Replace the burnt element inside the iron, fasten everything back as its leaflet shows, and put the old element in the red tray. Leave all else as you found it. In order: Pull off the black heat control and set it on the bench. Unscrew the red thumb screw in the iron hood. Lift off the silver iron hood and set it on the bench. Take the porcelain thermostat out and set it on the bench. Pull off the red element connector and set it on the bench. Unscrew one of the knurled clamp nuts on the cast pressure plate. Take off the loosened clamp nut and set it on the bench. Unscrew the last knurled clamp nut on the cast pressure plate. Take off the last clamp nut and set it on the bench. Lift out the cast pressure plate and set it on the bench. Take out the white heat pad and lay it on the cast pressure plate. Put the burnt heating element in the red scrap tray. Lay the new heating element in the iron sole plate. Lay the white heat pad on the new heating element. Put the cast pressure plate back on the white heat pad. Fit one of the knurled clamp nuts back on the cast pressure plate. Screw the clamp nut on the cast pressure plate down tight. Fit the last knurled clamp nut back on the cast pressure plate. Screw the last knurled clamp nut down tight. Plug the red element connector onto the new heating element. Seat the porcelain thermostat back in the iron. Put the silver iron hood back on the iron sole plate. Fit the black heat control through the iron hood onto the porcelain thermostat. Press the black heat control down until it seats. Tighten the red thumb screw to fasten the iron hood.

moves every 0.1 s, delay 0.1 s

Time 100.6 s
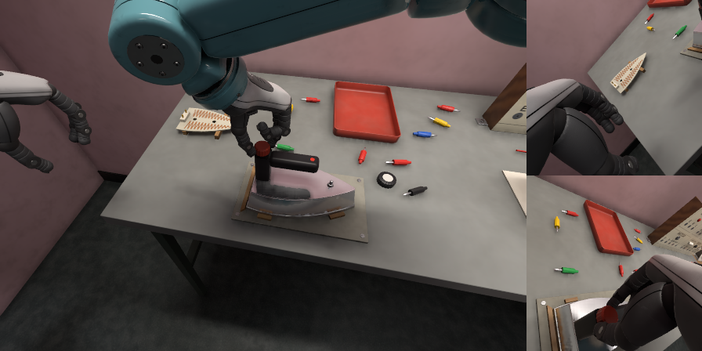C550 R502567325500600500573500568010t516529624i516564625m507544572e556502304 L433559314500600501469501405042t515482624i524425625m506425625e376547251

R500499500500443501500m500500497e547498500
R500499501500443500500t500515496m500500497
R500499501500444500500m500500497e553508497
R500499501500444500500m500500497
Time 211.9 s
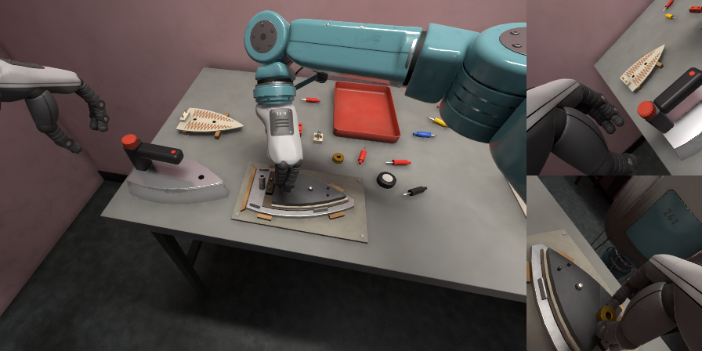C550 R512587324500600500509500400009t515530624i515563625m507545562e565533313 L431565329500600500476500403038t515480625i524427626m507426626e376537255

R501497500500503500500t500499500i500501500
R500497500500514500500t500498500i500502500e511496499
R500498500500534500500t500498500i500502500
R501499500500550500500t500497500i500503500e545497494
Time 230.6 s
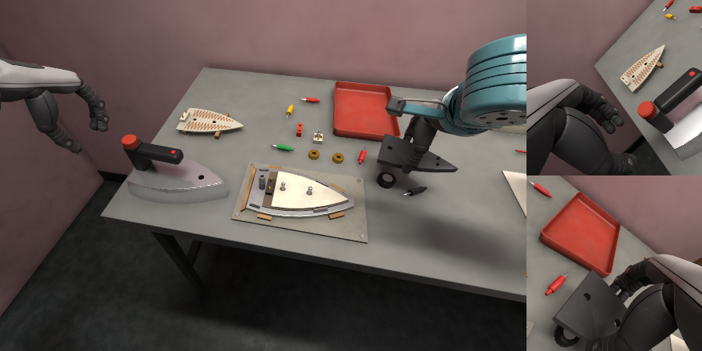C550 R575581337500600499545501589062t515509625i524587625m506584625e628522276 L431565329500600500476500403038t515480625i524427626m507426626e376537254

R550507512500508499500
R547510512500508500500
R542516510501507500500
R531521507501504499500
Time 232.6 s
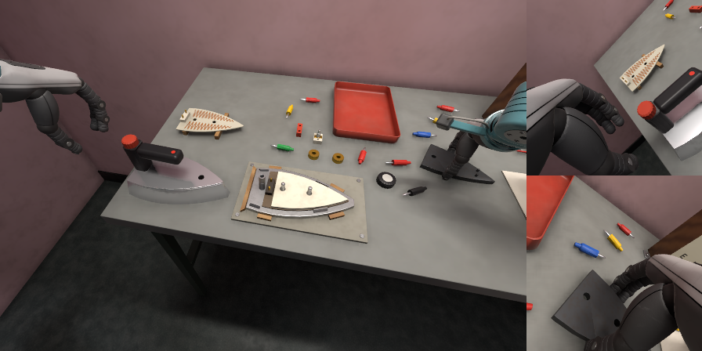C550 R602596344501600500557500582062t516509625i524587625m506584625e634531268 L431565329500600500476500403038t515480625i524427626m507426626e376537255

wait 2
Rt500522497i499488499m500490498
R499500499t500509500i500495500m500496500
Rt500499500i500501500m500501500
Rt500499500i500501500m500501500
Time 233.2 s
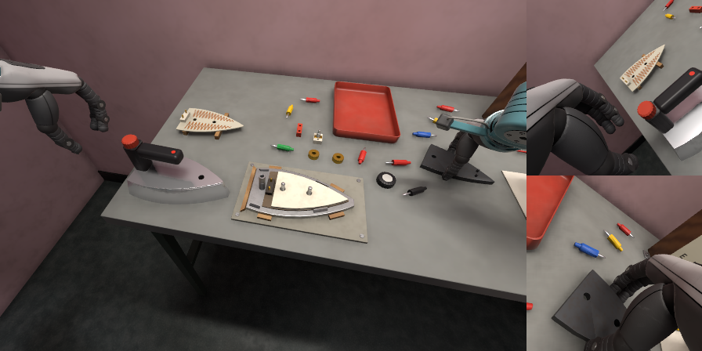C550 R602596344501600500557500582063t516508625i524588625m506584625e634531268 L431565329500600500476500403038t515480625i524427626m507426626e376537255

R500500500t500499500i500502500m500502500
Rt500498500i500502500m500502500
Rt500494500i500505500m500506500
R500498500t500491500i500508500m500512500
R500488500t500493500i500505500m500509500
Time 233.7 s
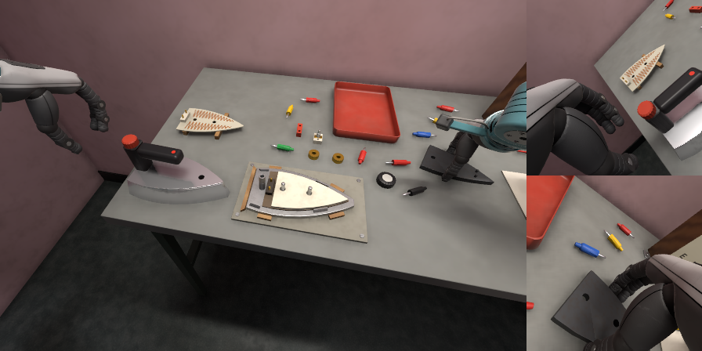C550 R602596344500600500557500582072t516503625i524592625m506589625e634531268 L431565329500600500476500403038t515480625i524427626m507426626e376537255

R497477499t499497500i500501500
R484469496500498500500
R467468492500495500500m500499500
R452478488500493500500
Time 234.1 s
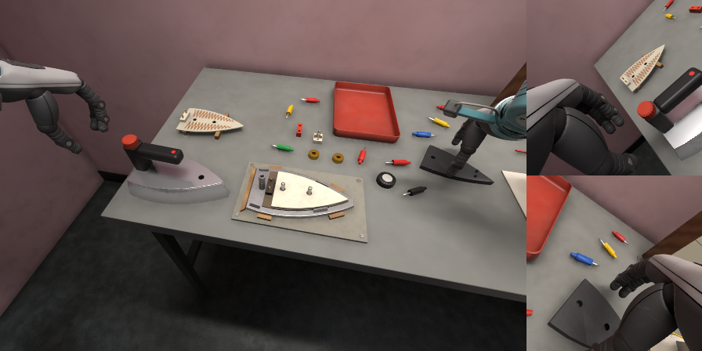C550 R598586343500600500555500583082t515498625i524595625m506596625e633529268 L431565329500600500476500403038t515480625i524427626m507426626e376537255

R442491486500491500500e485485526
R438498485499491500500e480482532
R438499485499491501500e476482534
R438500485500491501500e470483536
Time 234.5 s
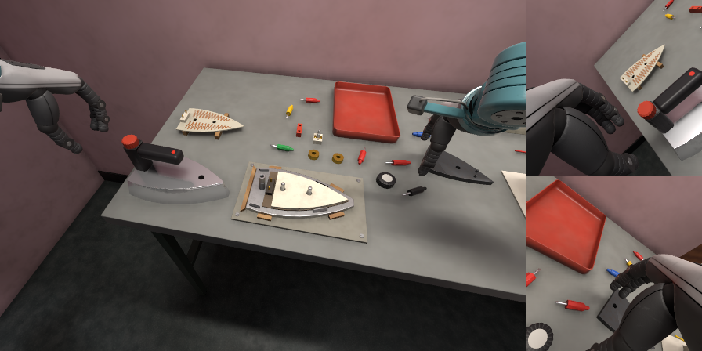C550 R573582336501600500545500589082t515498625i524595625m506595625e625522281 L431565329500600500476500403038t515480625i524427626m507426626e376537255

R438499485500490501500e466484536
R438498485499490500500e459485537
R438499485499491500500e454486536
R438499485500491501500e452488532
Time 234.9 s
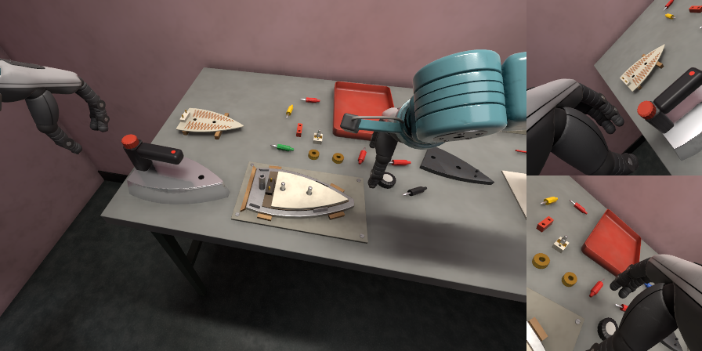C550 R547581329501600500532500595082t515498625i524595625m506595625e607515296 L431565329499600500476500403038t515480625i524427626m507426626e376537255

R440499485500491501500
R449499487500492501500
R461499490500494501500
R479500495500496501500
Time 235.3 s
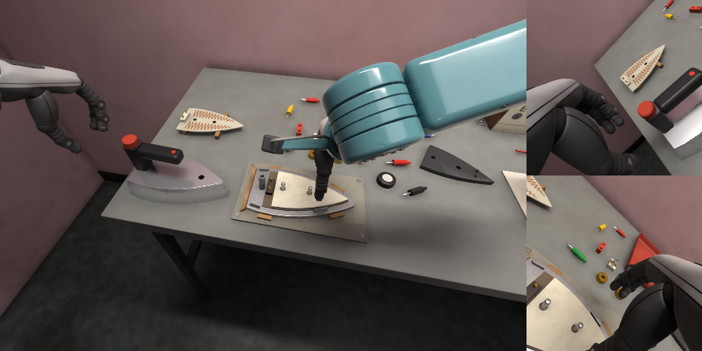C550 R526581324500600500521500598082t515498625i524595625m506595625e591513304 L431565329499600500476500403038t515480625i524427626m507426626e377537255

R493500498
hold
hold
hold
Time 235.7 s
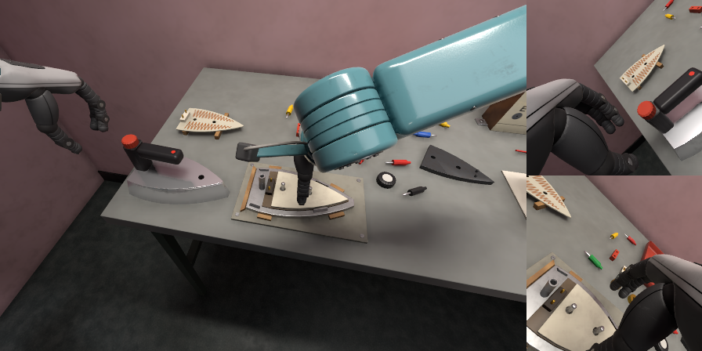C550 R521581322499600500518500598082t515498625i524595625m506595625e587513306 L431565329500600500476500403038t515480625i524427626m507426626e377537255

R500509501499500499500
R500519501e495508504
R500525501e495511505
R501524500
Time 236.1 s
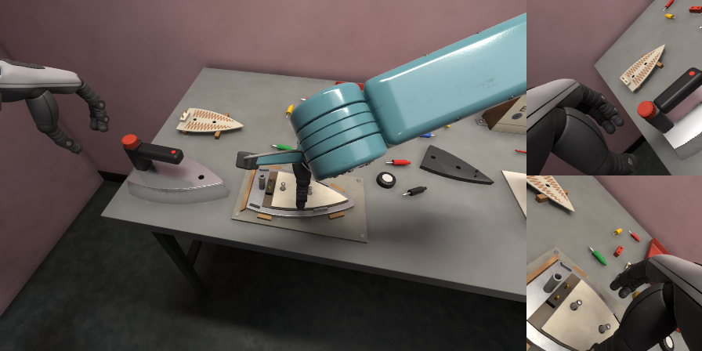C550 R521587322500600499518501598082t515498625i524595625m506595625e585516307 L431565329500600500476500403038t515480625i524427626m507426626e377537255

R501516499
hold
hold
hold
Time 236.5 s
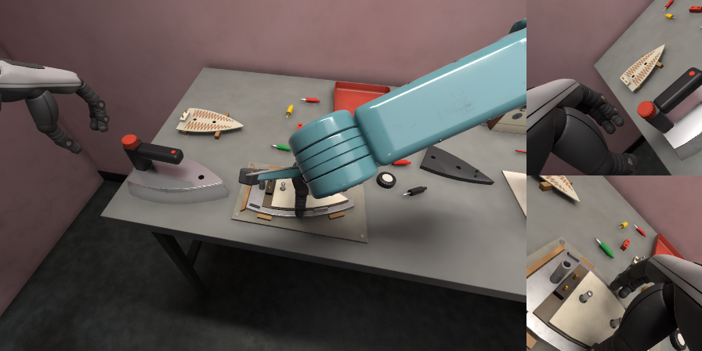C550 R521591322500600499518501598082t515498625i524595625m506595625e584519308 L431565329500600500476500403038t515480625i524427626m507426626e376537255

hold
Rt500503500i500495500m500495500
hold
Rt500503500i500495500m500495500
Rt500503500i500495500m500495500
Rt500503500i500495500m500495500
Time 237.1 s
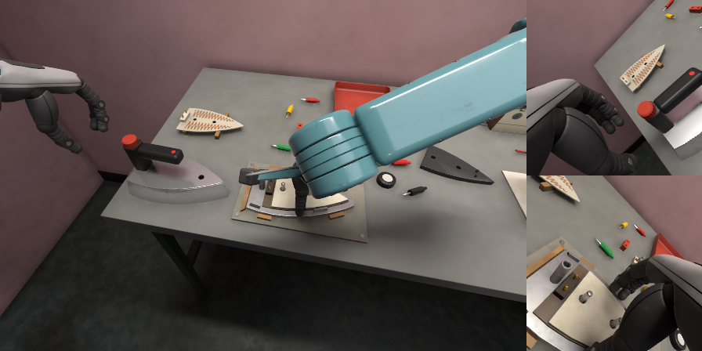C550 R521591322500600499518501598074t515502625i524590625m506590625e585519308 L431565329500600500476500403038t515480625i524427626m507426626e376537255

Rt500503500i500499500m500495500
Rt500503500i500501500m500495500
Rt500503500m500495500
Rm501500500
Rt500503500i500496500m500498500
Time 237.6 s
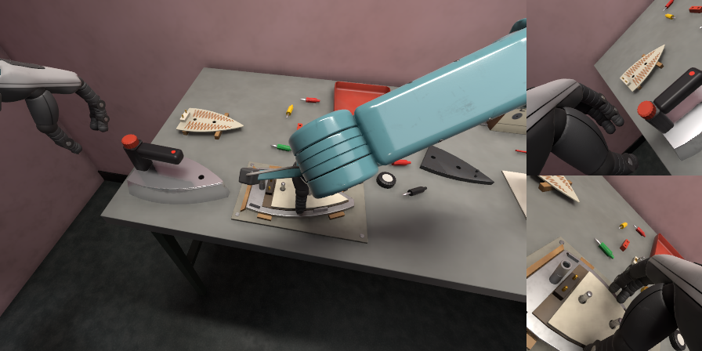C550 R521591322500600500518500598065t515506625i524588625m506584625e585519308 L431565329500600500476500403038t515480625i524427626m507426626e376537255

Rt500505500i500495500m500497499
Rm500495499
Rt500505500i500496500m500495499
Rt500505500i499496500m500495500
Rt500506500i499495500
Rt500507500m500495500
Rt501507500i500496501
Rt501507499i500496500m500494499
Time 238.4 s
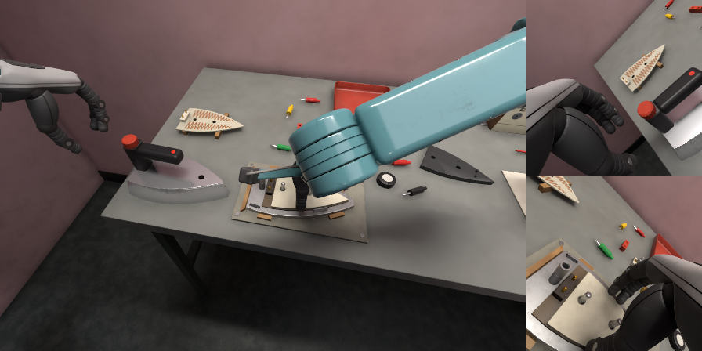C550 R521591322500600500518500598057t515511625i523584625m506583625e585518308 L431565329500600500476500403038t515480625i524427626m507426626e376537255

R500502500500499500500t501506500i500496500
Rt501507500i500496500m500494499
Rt501508500i500496500m500493499
Rt500509499
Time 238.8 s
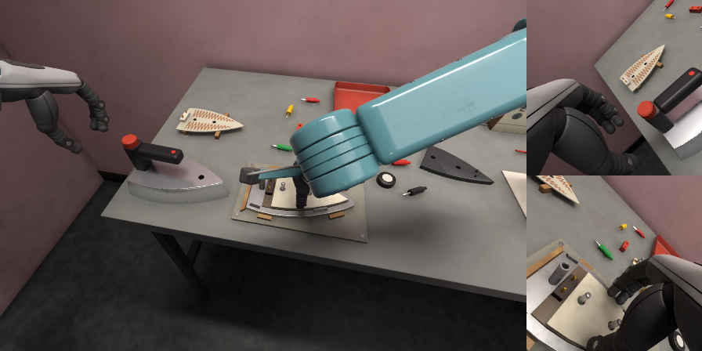C550 R521591323500600500517500599055t515512625i523582626m506582625e585518308 L431565329500600500476500403038t515480625i524427626m507426626e376537255

Rt501510499i500495500m500492499
Rt501512499
Rt501513499i500494500
Rt501514499m500491498
Rt501515498i500493499
R499496499
R499486499t501517498i500492500m500489498
R501470500
R503455501500501500500e510474489
R513456503500502500500e517474484
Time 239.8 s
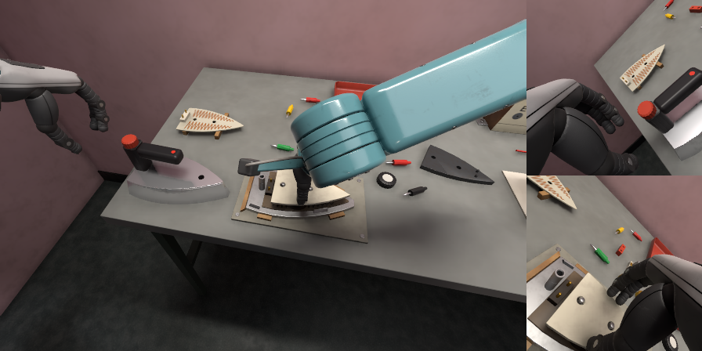C550 R521582322500600500517500599055t515512625i524582626m506582626e587512305 L431565329500600500476500403038t515480625i524427626m507426626e376537255

R530471507499505499500
R545488510499507499500
R552503512499508498500
R553510513500508498500
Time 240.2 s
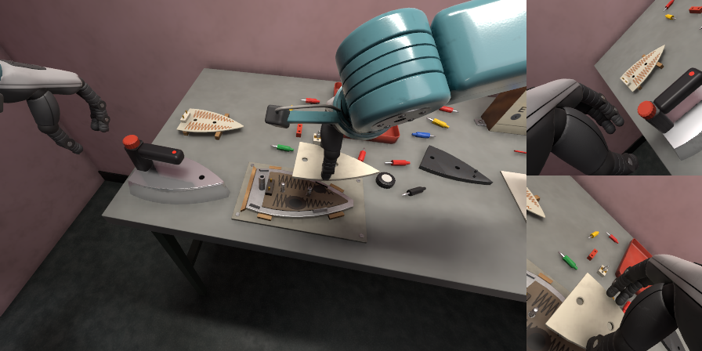C550 R535572326501600499525501597055t515512625i524582626m506581626e602511298 L431566329500600500476500403038t515480625i524427626m507426626e376537255

R553512512500508498500e539515476
R553512512500508498500e534514475
R553512513500508498500e531515474
R553512513500508498500e530516473
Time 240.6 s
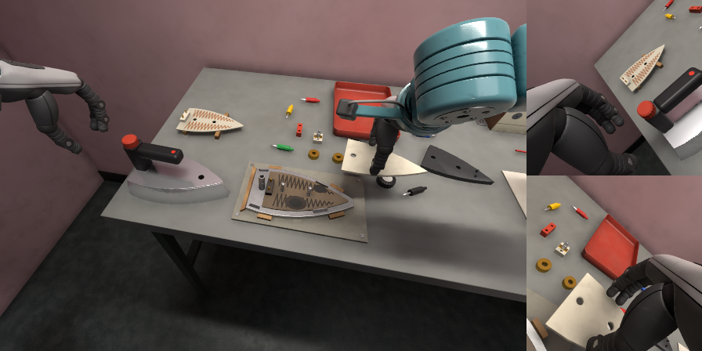C550 R557577331503600498536500593055t515512625i524582626m506581626e618517287 L431565329500600500476500403038t515480625i524427626m507426626e376537254

R553512512500508499500e526517473
R552512512499508499500e523516473
R552511512499508498500e519515475
R553511512500508498500e516513477
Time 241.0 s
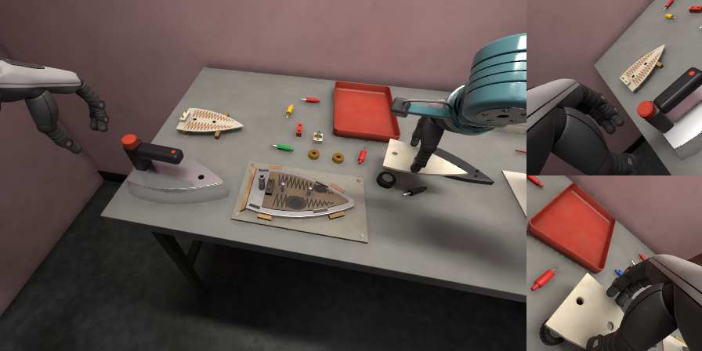C550 R580582337504600497547501588055t515512625i524582626m506581626e629524276 L431565329500600500476500403038t515480625i524427626m507426626e376537254

R553512512500508498500
R547513511500508498500
R536514508500506499500
R523511505500503499500
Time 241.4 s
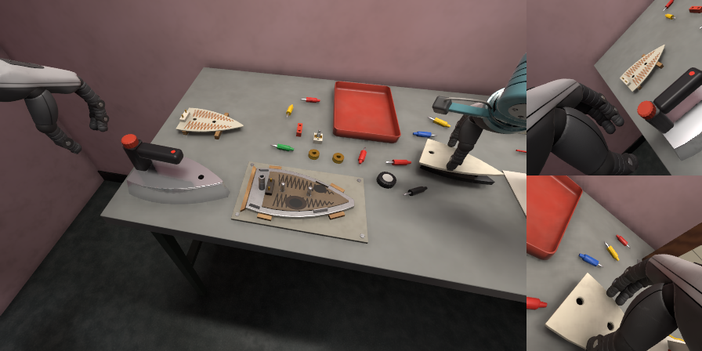C550 R600587342506600496556500583055t515512625i524582626m506581626e633529269 L431565329500600500476500403038t515480625i524427626m507426626e376537254

R510506502
hold
hold
hold
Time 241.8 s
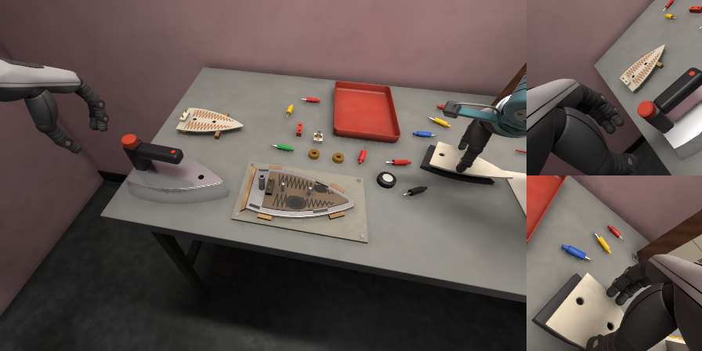C550 R605589343507600495558500582055t515512625i524582626m506581626e633530268 L431565329500600500476500403038t515480625i524427626m507426626e376537255

hold
R500500501500501501500
R501501501500501502500
R501503500
R501505499
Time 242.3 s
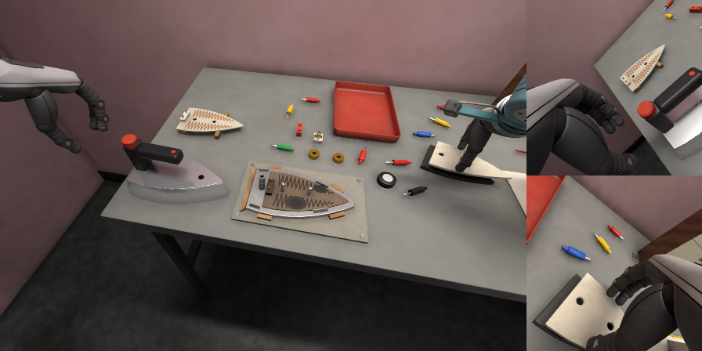C550 R605590343505600495558501581055t515512625i524582626m506581626e633530268 L431565329500600500476500403038t515480625i524427626m507426626e376537255

R500505500
R500505500
R500504500
R500500500
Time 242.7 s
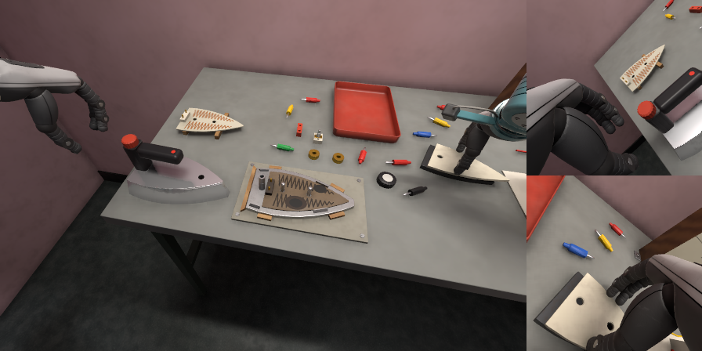C550 R605591343505600496558500581055t515512625i524582626m506581626e633530268 L431565329500600500476500403038t515480625i524427626m507426626e377537255

hold
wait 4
Rt501517498i499493499m500491498
Rt500507500i499500500m500498499
Rt500492501i500510500m500510500
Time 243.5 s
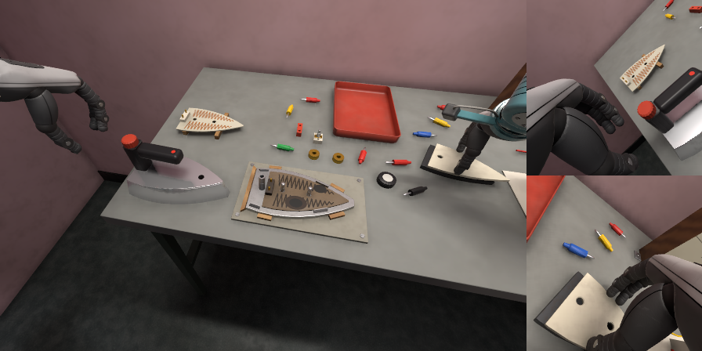C550 R605591343505600495558501581055t515512625i524582626m506581626e633530268 L431565329500600500476500403038t515480625i524427626m507426626e376537255

Rt500484500i500516500m500517500
R500500500t500481499i501517499m500517500
Rt500485498i500509499m500509500
Rt500495499i500502500
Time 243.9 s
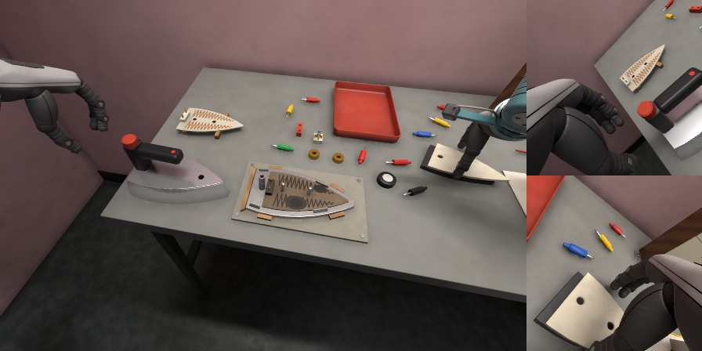C550 R605591343505600495558501581088t515495625i524599625m506598626e633530268 L431565329500600500476500403038t515480625i524427626m507426626e376537255

R500498500
R499488500t500502500i500499500
R495477499
R479471495501497500500
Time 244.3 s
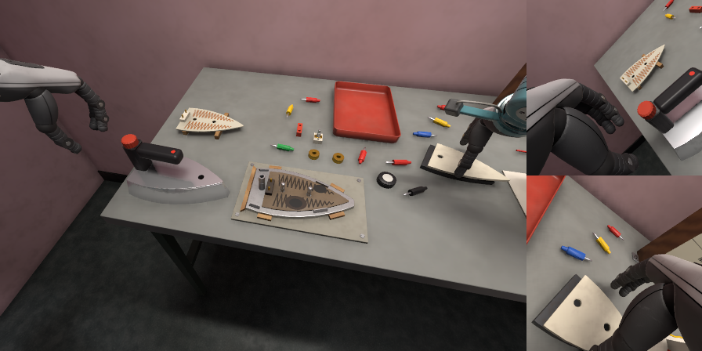C550 R604586343505600495558501581088t515495624i524598626m506599626e633529268 L431565329500600500476500403038t515480625i524427626m507426626e376537255

R461472491501494501500
R446483489500492501500
R438496487500491501500e484484528
R436502486500491501500e478483532
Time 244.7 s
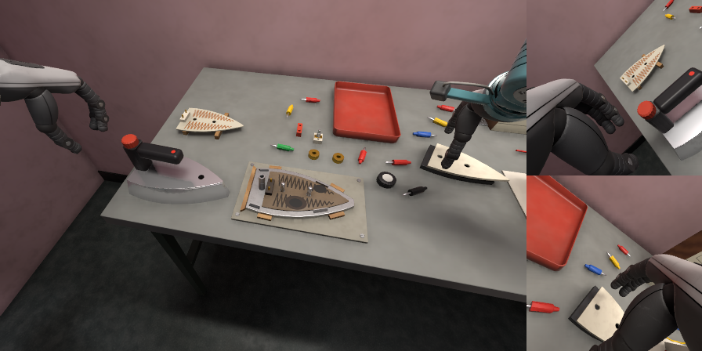C550 R583579338505600497549500587088t515495624i524598625m506599626e629524275 L431565329500600500476500403038t515480625i524427626m507426626e376537255

R436502486501491502500e473483534
R435503486501490502500e468485536
R435503486500490502500e463487537
R435503486500490502500e457490537
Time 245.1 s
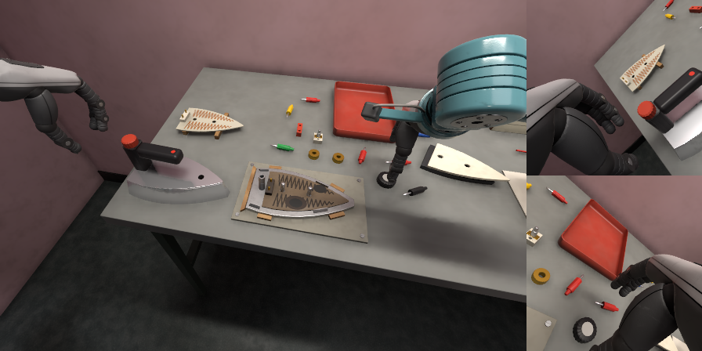C550 R556580332503600499537500593088t515495624i524598625m506599626e615518290 L431565329499600500476500403038t515480625i524427626m507426626e376537255

R435502486500491502500e452489535
R436502486500491502500
R438502487501491502500
R447502488501492502500
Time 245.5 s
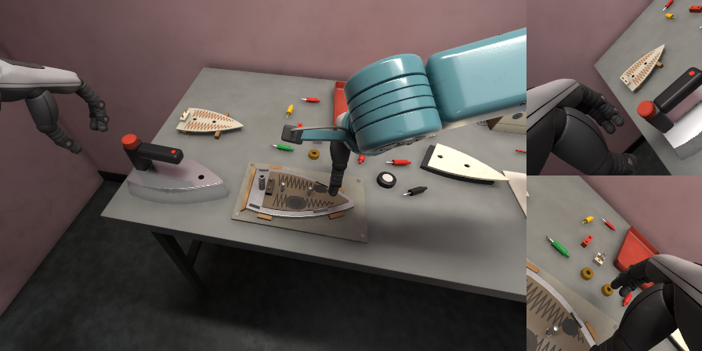C550 R529581325501600500524500597088t515495624i524598625m506599626e593515304 L431565329499600500476500403038t515480625i524427626m507426626e377537255

R458502490500493501500e462497513
R476501495
hold
R500500500500500501500
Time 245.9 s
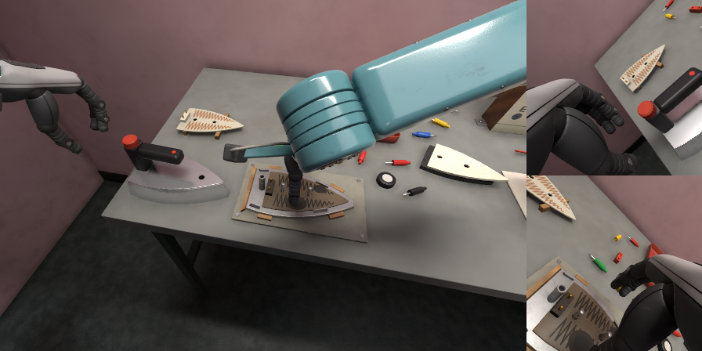C550 R517582323501600500518500598088t515495624i524598625m506599626e583514307 L431565329500600500476500403038t515480625i524427626m507426626e377537255

R501500500
hold
R500505500
R500515500
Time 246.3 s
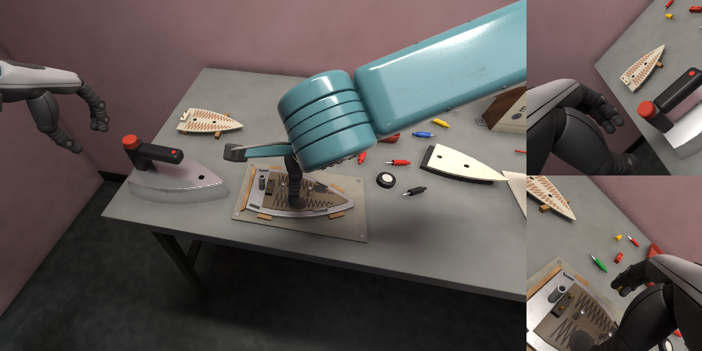C550 R517582323500600500518500598088t515495624i524598625m506599626e583515307 L431565329500600500476500403038t515480625i524427626m507426626e376537255

R500523500500499500500
R500526500
R500520499
R500510500
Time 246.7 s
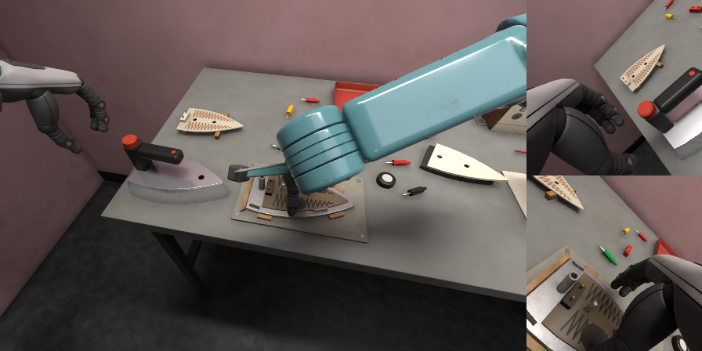C550 R517592323500600500517500599088t515495624i524598625m506599626e582521309 L431565329500600500476500403038t515480625i524427626m507426626e376537255

hold
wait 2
Rt500506500i500495500m500496500
hold
Ri500495500m500496500
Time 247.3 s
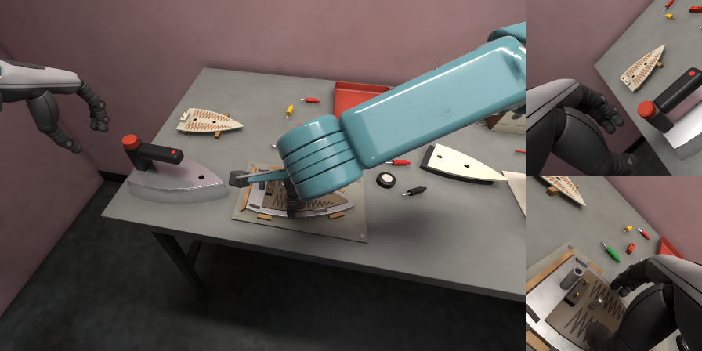C550 R517592323500600500517500599083t516498624i524595626m506597626e582521309 L431565329500600500476500403038t515480625i524427626m507426626e376537255

Rt500505500i500495500m500501500
R500500499t500505501i500498501m500498500
Rt500511501i500496501m500495500
Rt500506501i500497501m500496500
Rt500506500i500497500
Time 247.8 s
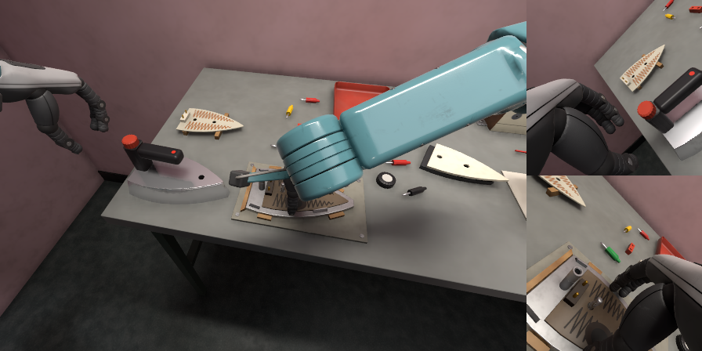C550 R517592323500600500517500599073t515505625i524593626m506594626e582521309 L431565329500600500476500403038t515480625i524427626m507426626e376537255

Rt500506500i500497500m500499500
Rt500507500i500496500m500498500
Rt500508500i500495500m500497500
Rt500509500i500494500m500496500
Rt500510499i500493500m500495499
Rt501510499i500493500m500495499
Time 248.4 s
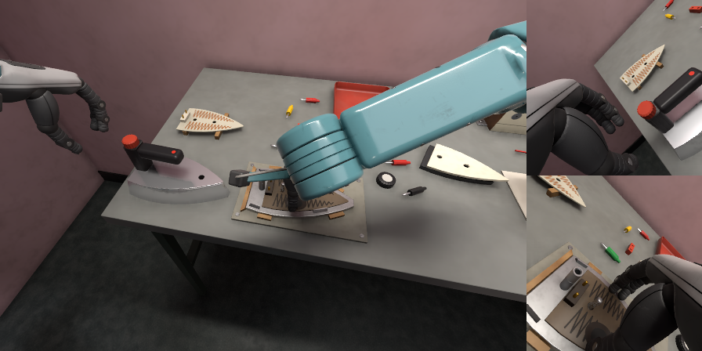C550 R517592323500600500517500599064t515510625i524588626m506590626e582521309 L431565329500600500476500403038t515480625i524427626m507426626e376537255

Rt501511499m500495500
Rt501512499i499492500m500496500
Rt501514499m500495500
Rt501515499i499491500
Rt501516499m500494500
Rt501517498
Rt501518498i499490500m500493500
Rt501519497m500493499
Rt501520497i499489499m500492499
Rt501521497i499488499
Rt502523497m500491499
hold
Rt502525496i499486500m500490499
hold
Rt502527496m500489499
hold
R501500500
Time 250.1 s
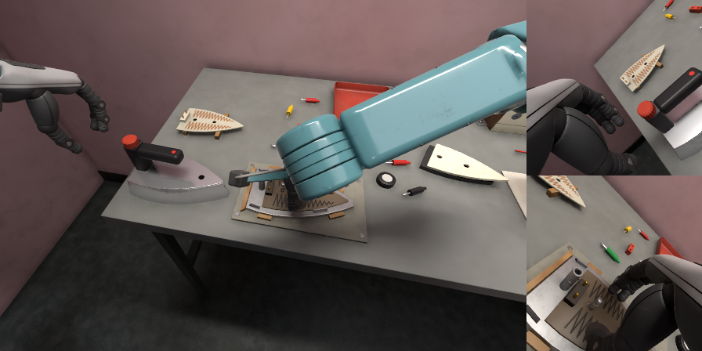C550 R517592323500600501517499599063t515511625i524588626m506588625e582521309 L431565329500600500476500403038t515480625i524427626m507426626e377537255

R501491500
R500479500e503485496
R500464500e504475492
R501454502
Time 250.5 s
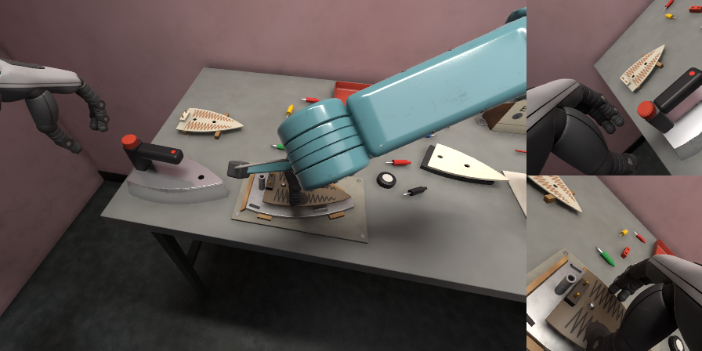C550 R518584322500600500517500599062t515511625i524588626m506589625e583515307 L431565329500600500476500403038t515480625i524427626m507426626e377537254

R508454510500495500500
R516464520500490500500
R525484531500485500500
R530502538500482500500
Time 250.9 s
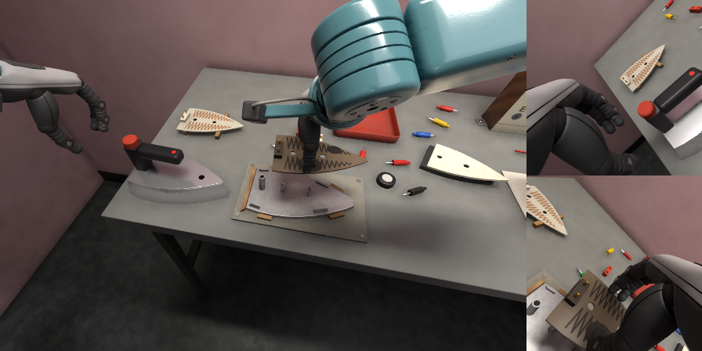C550 R523569331500600500504500600062t515511625i524588626m506589625e596511302 L431565329500600500476500403038t515480625i524427626m507426626e377537255

R533512540500480500500
R533513541500479500500
R533513540500479500500
R533514540500480500500e521514487
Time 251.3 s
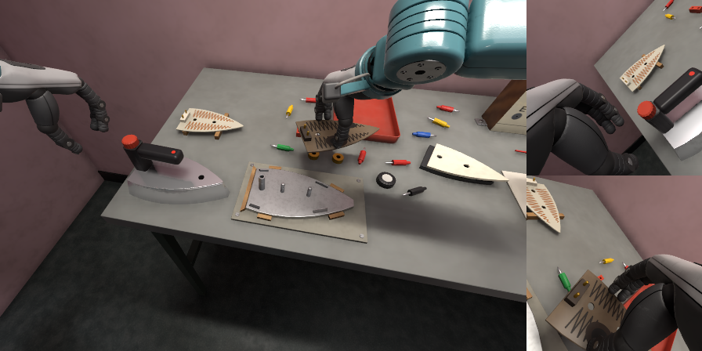C550 R537574348500600499474501597062t515511625i524588626m506589625e611520295 L431565329500600500476500403038t515480625i524427626m507426626e376537255

R533514540501480500500
R532513541501479500500
R532513541501479500500
R533513540501480500500
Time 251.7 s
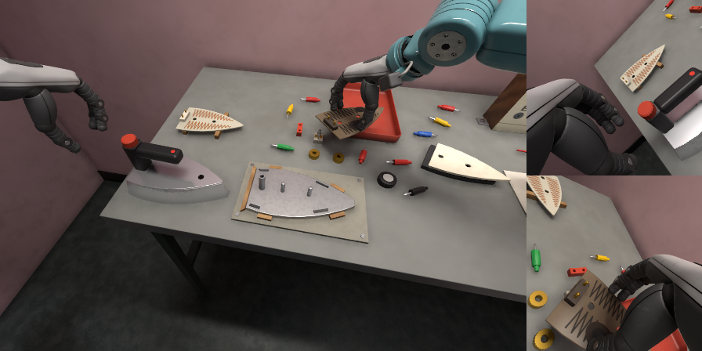C550 R550579365500600499447501585062t515511625i524588626m506589625e614525293 L431564328500600500476500403038t515480625i524427626m507426626e376537255

R533513540501480500500
R532513540501480499500
R528511535501482499500
R522509528501486500500
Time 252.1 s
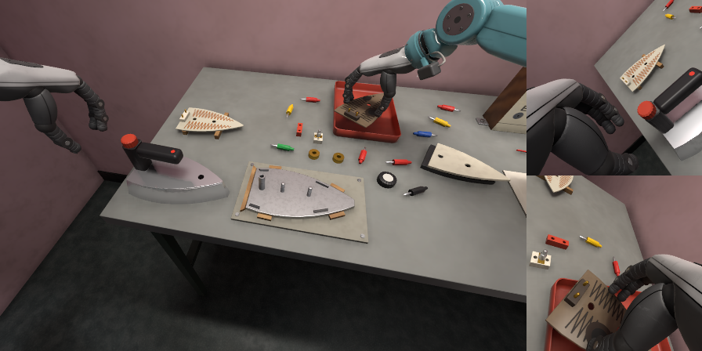C550 R563585381500600499426500567062t514511625i524588626m506589625e606534300 L431565328499600500476500403038t515480625i524427626m507426626e376537254

R513505516501492500500
hold
hold
R501500500500500499500
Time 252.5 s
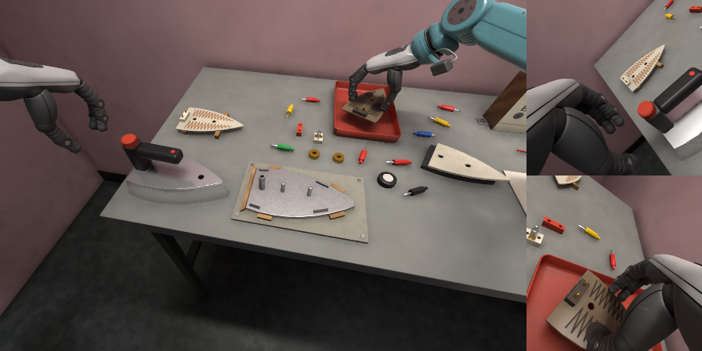C550 R566586385499600500421500561062t514511625i524588626m506589625e601536303 L431565328500600500476500403038t515480625i524427626m507426626e376537255

hold
hold
R501505498502501500500
R501510495503501500500
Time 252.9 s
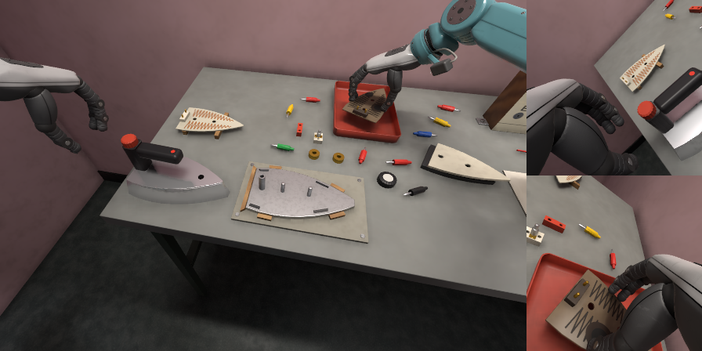C550 R566587385500600501421499562062t514511625i524588626m506589625e602536303 L431565328500600500476500403038t515480625i524427626m507426626e377537254

R501515495
R500515498
R500511500
hold
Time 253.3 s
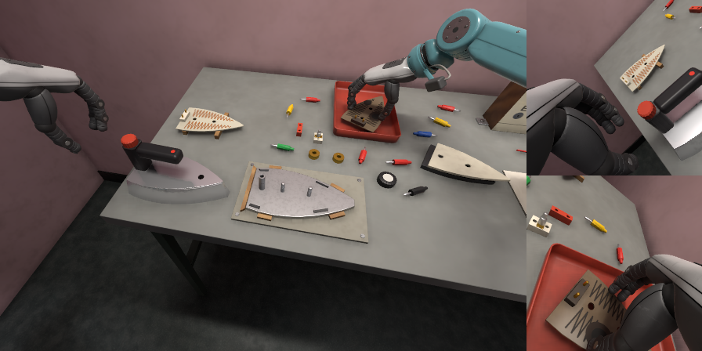C550 R567593384500600502421499562062t514511625i524588626m506589625e604539301 L431565328500600500476500403038t515480625i524427626m507426626e376537254

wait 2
R500500500
R500501500
R500502500
R500503500
